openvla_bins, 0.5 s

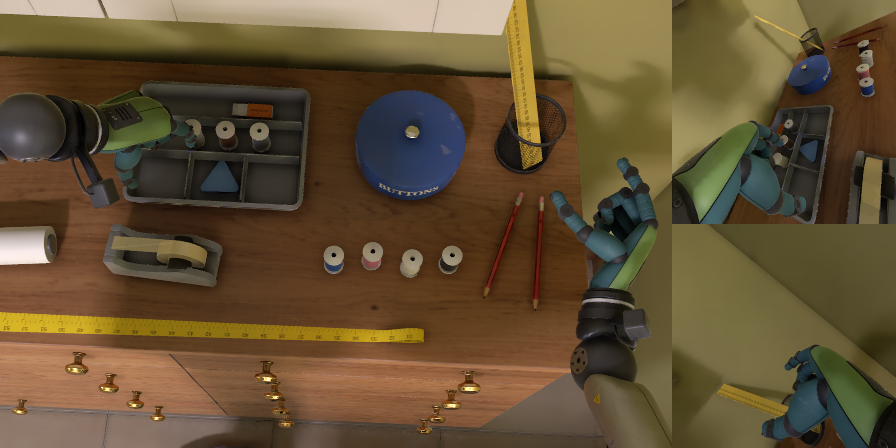R 317 -49 937, -45 -85 27, 89 -43 14, 55, tips 15 -1 125, 15 95 126, 6 44 74, -10 40 66, -21 39 60. L -231 -84 1004, 2 36 93, -77 60 -21, 54, tips 15 0 124, 15 -94 126, 6 -44 74, -10 -40 66, -22 -40 59. Camera 1035, 1 -36 -93

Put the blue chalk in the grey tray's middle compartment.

128 128 128 128 128 128 144 128 128 128 128 128 128 128 128 128 128 128 128 128 128 128 81 137 93 129 129 129 144 128 128 128 128 128 128 128 128 128 128 128 128 128 129 129
